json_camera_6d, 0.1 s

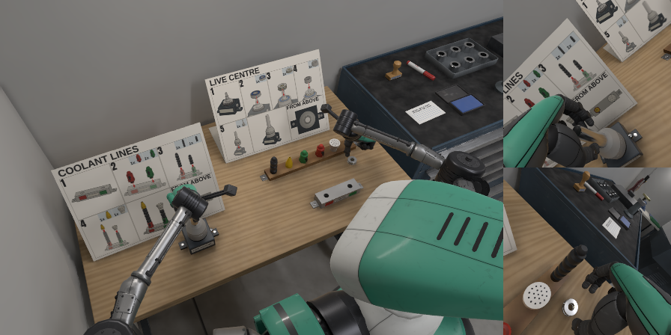R 353 -62 1336, 1 63 77, 82 -45 35, 49, tips 15 15 125, 24 78 125, 6 79 125, -10 41 66, -21 39 60. L -161 124 1081, 0 64 77, 37 72 -59, 27, tips 15 -26 124, 23 -68 125, 6 -67 125, -10 -41 63, -22 -40 56. Base. Camera 1932, -1 -63 -78
{"right": {"position": [0.353, -0.062, 1.336], "rotation": [-0.570, -0.631, 0.526, 0.822, -0.446, 0.355], "gripper": 0.049, "thumb": [0.015, 0.015, 0.125], "index": [0.024, 0.078, 0.125], "middle": [0.006, 0.079, 0.125], "ring": [-0.010, 0.041, 0.066], "little": [-0.021, 0.039, 0.060]}, "left": {"position": [-0.161, 0.124, 1.081], "rotation": [0.928, -0.287, 0.238, 0.373, 0.717, -0.589], "gripper": 0.027, "thumb": [0.015, -0.026, 0.124], "index": [0.023, -0.068, 0.125], "middle": [0.006, -0.067, 0.125], "ring": [-0.010, -0.041, 0.063], "little": [-0.022, -0.040, 0.056]}, "base": [0.000, 0.000, 0.000]}

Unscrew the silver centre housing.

{"right": {"position": [0.353, -0.062, 1.337], "rotation": [-0.570, -0.631, 0.526, 0.821, -0.447, 0.355], "gripper": 0.049, "thumb": [0.015, 0.015, 0.124], "index": [0.024, 0.078, 0.125], "middle": [0.006, 0.079, 0.125], "ring": [-0.010, 0.041, 0.066], "little": [-0.020, 0.039, 0.060]}, "left": {"position": [-0.163, 0.124, 1.081], "rotation": [0.998, 0.046, -0.042, -0.062, 0.772, -0.633], "gripper": 0.027, "thumb": [0.015, -0.026, 0.124], "index": [0.023, -0.068, 0.125], "middle": [0.006, -0.067, 0.125], "ring": [-0.010, -0.041, 0.065], "little": [-0.021, -0.040, 0.058]}, "base": [0.000, 0.000, 0.000]}
